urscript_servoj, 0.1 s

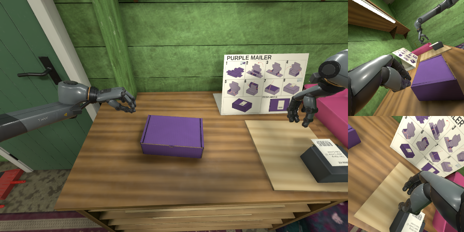R joints 41 93 -39 102 93 -81 21, 509 -446 184, -48 0 -88, 88 0 -48, 33, tips 17 22 124, 26 72 125, 6 72 125, -13 41 67. L joints 58 70 -80 76 -5 55 82, 604 177 150, 2 -55 -83, -31 79 -53, 0, tips 16 -41 123, 24 -52 125, 6 -51 124, -13 -41 61. Torso joints 625. Base. Head 0 45. Camera 131 0 583, 71 0 -71, 0 -100 0
servoj([0.7102, 1.6252, -0.6762, 1.7806, 1.6254, -1.4095, 0.3712]) # right
rq_move(167) # right
set_thumb([0.017, 0.022, 0.124]) # right
set_index([0.026, 0.072, 0.125]) # right
set_middle([0.006, 0.072, 0.125]) # right
set_ring([-0.013, 0.041, 0.067]) # right
servoj([1.0199, 1.2196, -1.4010, 1.3324, -0.0875, 0.9553, 1.4282]) # left
rq_move(255) # left
set_thumb([0.016, -0.041, 0.123]) # left
set_index([0.024, -0.052, 0.125]) # left
set_middle([0.006, -0.051, 0.124]) # left
set_ring([-0.013, -0.041, 0.061]) # left
set_torso([0.625])
set_base([0.000, 0.000, 0.0000])
set_head([0.0011, 0.7846])

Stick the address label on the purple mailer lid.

servoj([0.7692, 1.5775, -0.7518, 1.5370, 1.6337, -1.4575, 0.1486]) # right
rq_move(168) # right
set_index([0.026, 0.071, 0.125]) # right
set_middle([0.006, 0.071, 0.125]) # right
set_ring([-0.013, 0.041, 0.066]) # right
servoj([1.0615, 1.1061, -1.4138, 1.1579, -0.1150, 1.1624, 1.3157]) # left
set_thumb([0.017, -0.044, 0.122]) # left
set_index([0.024, -0.049, 0.124]) # left
set_middle([0.006, -0.050, 0.123]) # left
set_ring([-0.013, -0.042, 0.061]) # left
set_torso([0.621])
set_base([0.000, 0.000, 0.0003])
